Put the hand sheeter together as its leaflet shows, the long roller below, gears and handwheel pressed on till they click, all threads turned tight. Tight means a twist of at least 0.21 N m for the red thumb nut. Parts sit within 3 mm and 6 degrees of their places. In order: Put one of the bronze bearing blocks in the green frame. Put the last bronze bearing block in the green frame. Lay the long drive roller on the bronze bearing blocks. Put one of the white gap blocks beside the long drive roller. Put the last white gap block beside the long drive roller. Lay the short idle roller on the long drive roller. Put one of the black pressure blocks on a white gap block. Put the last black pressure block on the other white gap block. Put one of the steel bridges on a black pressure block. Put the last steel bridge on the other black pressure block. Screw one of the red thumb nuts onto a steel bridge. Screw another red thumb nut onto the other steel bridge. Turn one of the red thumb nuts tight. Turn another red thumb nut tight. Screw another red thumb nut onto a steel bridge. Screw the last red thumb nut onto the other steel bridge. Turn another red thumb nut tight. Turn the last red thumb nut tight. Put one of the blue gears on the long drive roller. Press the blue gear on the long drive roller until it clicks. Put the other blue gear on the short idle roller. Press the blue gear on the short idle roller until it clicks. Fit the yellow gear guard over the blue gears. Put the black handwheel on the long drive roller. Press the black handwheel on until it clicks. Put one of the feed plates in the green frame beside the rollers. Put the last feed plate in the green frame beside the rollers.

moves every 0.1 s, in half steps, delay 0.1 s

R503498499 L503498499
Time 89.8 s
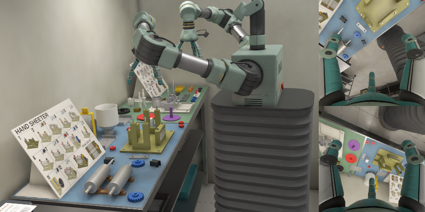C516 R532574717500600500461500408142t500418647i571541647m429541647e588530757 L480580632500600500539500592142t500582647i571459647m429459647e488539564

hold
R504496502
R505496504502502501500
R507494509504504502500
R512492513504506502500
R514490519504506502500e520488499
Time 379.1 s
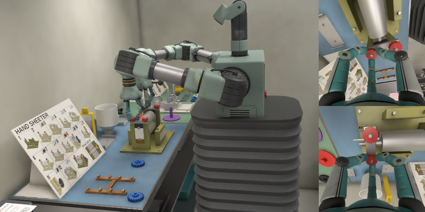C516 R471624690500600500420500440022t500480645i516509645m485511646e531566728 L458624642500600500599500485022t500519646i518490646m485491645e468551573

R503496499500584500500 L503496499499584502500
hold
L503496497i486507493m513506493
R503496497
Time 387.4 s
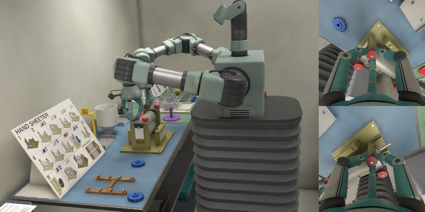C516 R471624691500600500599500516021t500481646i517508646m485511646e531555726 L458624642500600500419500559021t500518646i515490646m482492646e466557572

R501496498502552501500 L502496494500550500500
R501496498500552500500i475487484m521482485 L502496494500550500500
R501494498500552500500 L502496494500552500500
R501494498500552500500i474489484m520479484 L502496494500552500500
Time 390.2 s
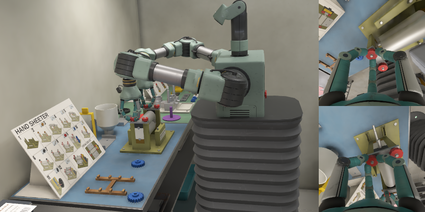C516 R471625691500600500541500409020t500484645i514513646m482492641e531560727 L458624643500600500536500593021t500517646i515489646m482493646e467553573

R498494488499518502500t500514493m516510497 L501496492500518500500t498480489
R498496488500518500500 L500496494500518500500t498480488
R500496489500516500500t500513493i477484484 L502496494500518500500t498479488
R500496489500516500500t500512494i478485485m514510497 L502496494500518500500t498480488i478520483m528506485
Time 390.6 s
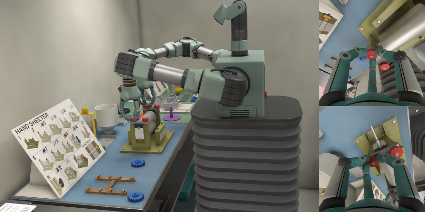C516 R471624692500600500530500405017t500486644i514513646m490488637e531560727 L458624643500600500546500589021t500517645i515489646m482492646e467553572

R500496489500516500500t500511494i478486486 L500496494500518500500t498480489
R500496489500518500500t500510495i479487487m513511498 L500496494500516500500t498480489i478521483
R500496489500518500500m512511498 L500496494500516500500t498480489m528505485
R502498490500516500500t500510495i478489487 L500496494500518500500t498480488
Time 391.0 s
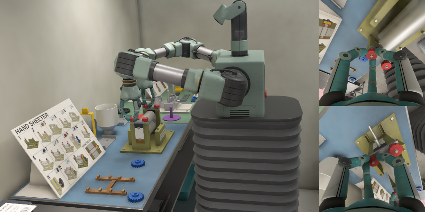C516 R471624692500600500520500402017t500485645i517511646m490489637e531561727 L458624643500600500555500584021t500517645i515489646m483492646e467552573

R502498490500516500500t500510495 L500496494500518500500t498480489
R502498490500516500500t500509495 L500496494500518500500t498480489
R502498490500518500500 L500496494500518500500t498480489
R502498490500518500500 L501496492500518500500t498480489
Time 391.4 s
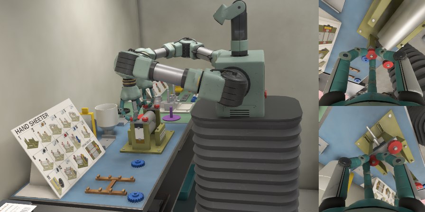C516 R471624692500600500509500400017t500485645i518509647m490490637e531561727 L458624643500600500564500577021t500517645i515489646m483492646e467552573

R502498490500516500500 L501496492502518501500t498480489m527505486
R502498490500516500500t500510495i474492486m513508497 L500496494502518501500t498480489
R502498490500516500500 L500496494500518500500t498479489
R502498490498518499500i473493486m514507496 L500496494500516500500t498480489
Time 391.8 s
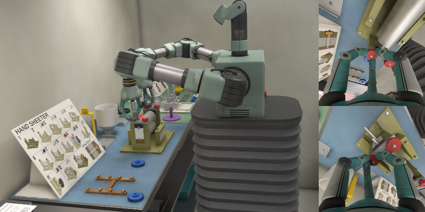C516 R471624692500600501498501400017t500485645i519508647m490490637e531562727 L458624643500600500572500569021t500517645i515489646m483492646e467552572

R502498490498518499500 L500496494500516500500t498480489i479522483
R502498490498518499500i472495486m514506496 L500496494500518500500t498479489
R502500490500518500500 L500496494500518500500t498479489
R502498490500516500500 L500496494500518500500t498479489
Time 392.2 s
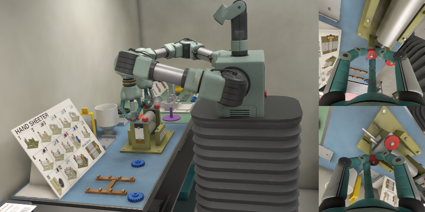C516 R471624692500600500487500401017t500485645i519507647m490491637e531562727 L458624642500600500579500562021t500517645i515489646m483492646e467552573

R500498489501516498500t501509496i472497486 L500496494500518500500t498479489
R498498488501516498500 L500496494500518500500t498479489
R498498488500518500500t501507496i473499486m512505496 L500496494500518500500t498479488
R502496496500496500500 L502498496500496500500t498479488
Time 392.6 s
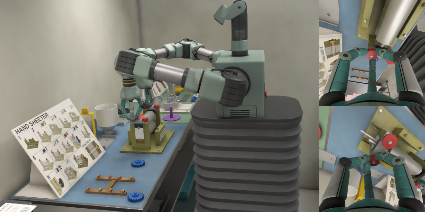C516 R471624692500600501477501403015t500486645i518507646m490491637e531562727 L458624642500600500585500553021t500517646i515489646m483492646e468552573

R502496496500490500500t501507497i472501487 Lt498479488
Lt498479489
Rt500509494i476497488m510504497 Lt498480489
Rt500509494 Lt498479488
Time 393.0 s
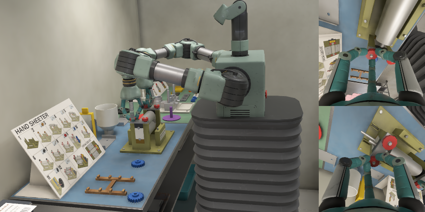C516 R472624692500600501478501402014t500487644i517509646m491491637e532562728 L458624642500600500584500554021t500517646i516489646m483491646e468552573

Rt500506497i483497493m506500498 L500496494t498485493i483514489m519506491
R497488492t500501500i495500499m502500500 L500490494t500496498i495505498m506501498
R499480493t500499501i501501500m499500500 L500486496t500501500i501500500m499499500
R499474493t500498500i502502499m498501500 L502480496t500502500i502499500m498498500
R502472496t500497500i501502499m497502500 L502478496t500502499i503499499m498498499
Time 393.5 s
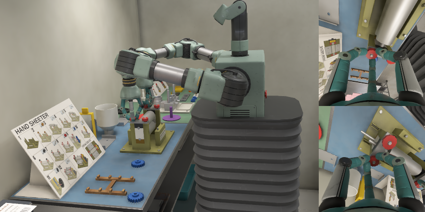C516 R471623692500600501478501402016t500486645i519509647m490492637e532562727 L458624642501600499584500554024t500519646i516488647m482491646e468551573

R505476498t500494500i503502499m496504501 L503478497t500503499i504498500m497498500
R504480500t500491501i504503500m492512506 L503482497t500505500i505498500m496497500
R504486500t500491501m491515507 L504480500t500505501
R503492499m492514507 L503482499i503500500
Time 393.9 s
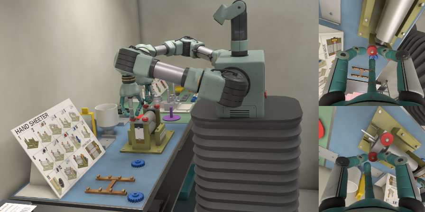C516 R471619692500600501478501402023t500480645i521511646m485496639e532560727 L458620642500600500584500554031t500523646i520487646m479489646e468549573

Rt500497501m495510504
Lt500501500
Rm498504501
Rt500499500
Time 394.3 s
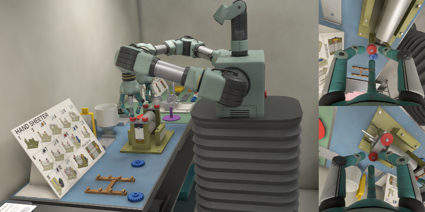C516 R472618692500600501478501402036t500474646i523513646m478511646e532559727 L458618642500600500584500554037t500526646i523487646m477487646e469548573

hold
hold
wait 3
R502498496500486500500 L502500496502486501500
R502498496500470500500 L502500496502470501500
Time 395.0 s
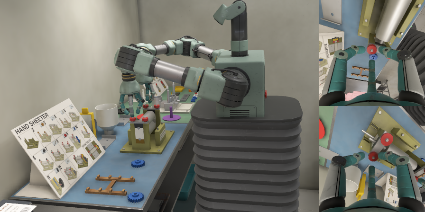C516 R472618692500600501478501402038t500473646i523513646m477513646e532559727 L458618642501600500584500554037t500527646i523487646m477487646e469548573

R500498496500458500500 L502498496500458500500
R500496494500456500500 L502498496500456500500
R500496494500456500500 L503498499500456500500
R502496496500458500500 L503500497500456500500
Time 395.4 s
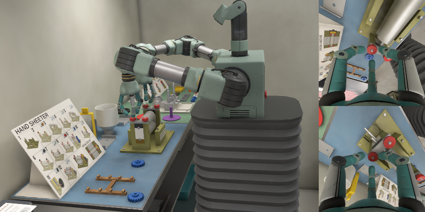C516 R471618692500600501500501400038t500473646i523513646m477513646e532559727 L458619642500600500570500572037t500527646i523487646m477487646e469548573

R502498496500458500500 L502498496500456500500
R502498496500458500500 L502498496502456501500
R500500494500456500500 L502500496502458501500
R500500494500458500500 L502502496500458500500
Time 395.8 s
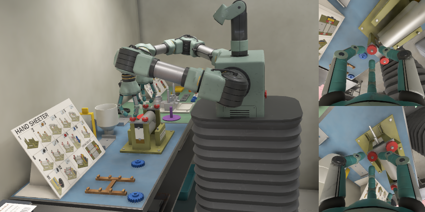C516 R471619691500600501528501404038t500473646i523513646m477513646e532558727 L458619642500600500547500588037t500527646i523487646m477487646e468549573

R500506496500462500500 L502506496500462500500
R502514496500470500500 L503512499500468500500
R502522496500480500500 L503522497500480500500
R503526497 L503526497
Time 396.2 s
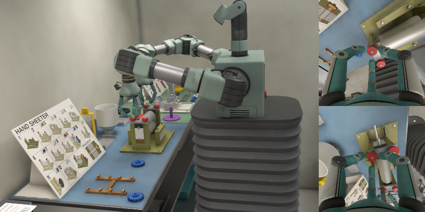C516 R471620691500600500551500414038t500473646i523513646m477513646e531558727 L458620642500600500524500597037t500527646i523487646m477487646e468550573

R503518499 L502520496
hold
R502500496
hold
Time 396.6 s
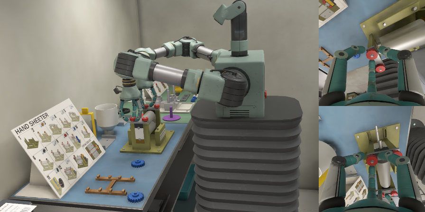C516 R471624691500600500554500416038t500473646i523513646m477513646e531560727 L458624642500600500520500598037t500527646i523487646m477487646e467553573

hold
R502496496t500503500i497499500m503499500
R502496496497500501500t500511500i491495500m509495500
Rt500507498i491495497m509495497
Rt500501500i499499500m501499500
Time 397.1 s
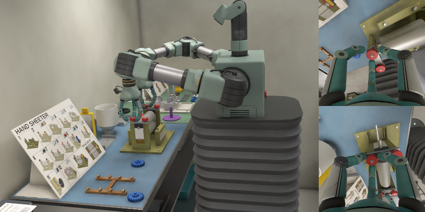C516 R471624691500600500554500416027t500479646i518511646m481511646e531560727 L458624642500600500520500598037t500527646i523487646m477487646e467553573

Rt500505499i494497498m505497498
R501496498502502501500t500517493i480488489m520489489
R501496498502512501500t500527485i468481477m532482477
R502496496500522500500t500529482i465479471m535480472
R502496496500528500500t500526485i467481475m532481476
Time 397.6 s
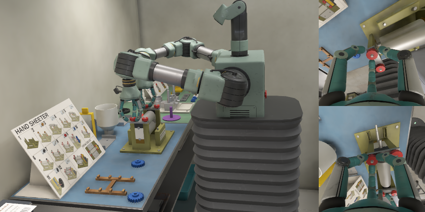C516 R471624691500600500552500415022t500482646i517510646m484510645e532560727 L458624642500600500520500598037t500527646i523487646m477487646e467553573

R502496496500528500500t500521488i472485481m526485482
R502496496500528500500t500523486i470483478m528483479
R502496496500530500500t500519490i474487483m523485485
R503496497500530500500i473488483m522484485
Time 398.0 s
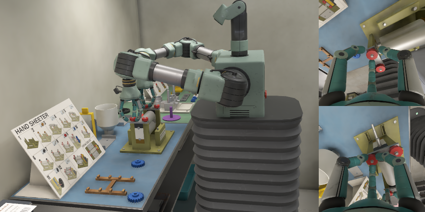C516 R471624691500600500536500407021t500482645i518508646m486511645e531561727 L458624642500600500520500598037t500527646i523487646m477487646e467553573

R503496497500528500500t500522488i468488480m524481482
R503496497500520500500t500525485i465487475m526478478
Rt500527483i462486472m528476475
Ri462487472
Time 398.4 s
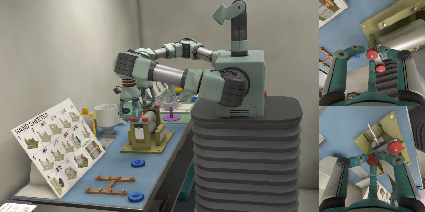C516 R471624691500600500520500402021t500482645i518506645m487512645e531562727 L458624642500600500520500598037t500527646i523487646m477487646e467553573

hold
Ri462488472m527475475
R503494497500502500500
R503494497500512500500i461488472m527474475
R503494497500522500500
R503494497500528500500t501527483i460489471m527473474
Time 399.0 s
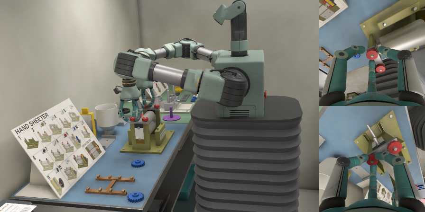C516 R471624691500600500517500401020t500482645i518506645m487512645e531562727 L458624642500600500520500598037t500527646i523487646m477487646e467553573

R503494497500530500500
R503494497500532500500
R503494497500532500500t501527483i460490471m526472474
R502494496500532500500
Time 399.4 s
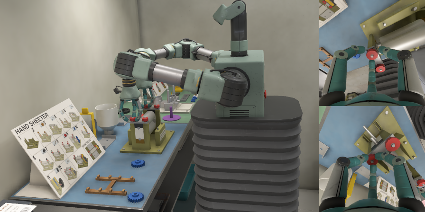C516 R471624691500600499499499400020t500482645i518507645m487512645e531563727 L458624642500600500520500598037t500527646i523487646m477487646e467553573

R502494496500530500500
R502494496502520501500
hold
R502494496500504500500t501527484i459490471m526471474
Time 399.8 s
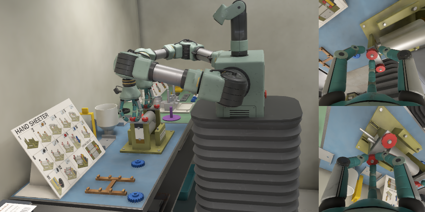C516 R471624691500600499482499402020t500482645i518507645m486511645e531564728 L458624642500600500520500598037t500527646i523487646m477487646e467553573

R502496496500500500500
Rt501527484i459491471
Rt501527483
hold
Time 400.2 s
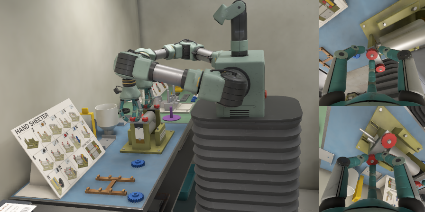C516 R471624691500600500482500402020t500482645i517508645m486511645e531564727 L458624642500600500520500598037t500527646i523487646m477487646e467553573

hold
Rt501522488i465490477m524477479 Lt500501500i501499500m499499500
Rt500509496i486496494m510491494
Rt500499500i500501500m499500500
Rt500498500i501501500m498500500
Rt500498500i501502500m497501500
Rt500497500i502503500m496501500
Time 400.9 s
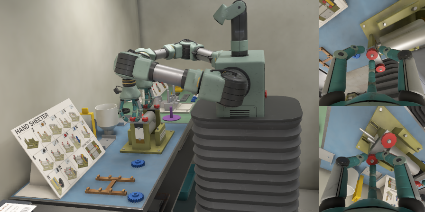C516 R471624691500600500482500402025t500480646i520508646m485512645e531564727 L458624642500600500520500598039t500528646i524486646m476486646e467553573

Rt500494500i504505500m494502501
Rt500494500i504505500m494502501
Rm495501501
Rt500498501
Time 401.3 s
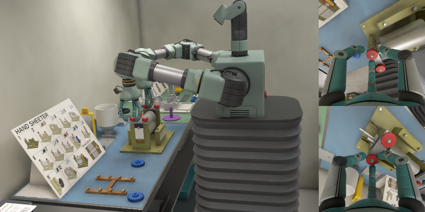C516 R471624690500600500481500402035t500474646i523512646m479513646e531564727 L458624642500600500520500598039t500528646i524486646m476486646e467553573

hold
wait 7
L503496497t500493500i494504500m506503500
Lt500495500i497502500m503502500
L503496497499500502500t500492497i489506496m510506496
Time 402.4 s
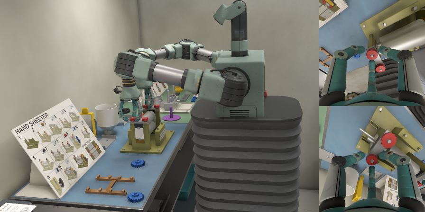C516 R471624691500600500481500402040t500472647i524514646m476514646e531564727 L458624642500600500520500598037t500526646i523486646m477487646e467553573

Lt500498500i498501500m502501500
Lt500497501i497502501m502501501
L502498496500502500500t500493498i491505496m508505497
L502498496500510500500t500482490i476514485m523514485
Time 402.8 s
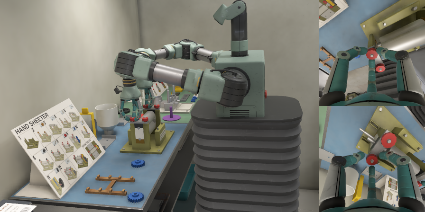C516 R471624691500600500481500402040t500472647i524514646m476514646e531564727 L458624642500600500520500598026t500521646i518489646m482489646e467552573

L502498496500520500500t500472482i466520472m533519473
L503496497500528500500
L503496497500530500500t500474484i468518474m531518475
L503496497500530500500
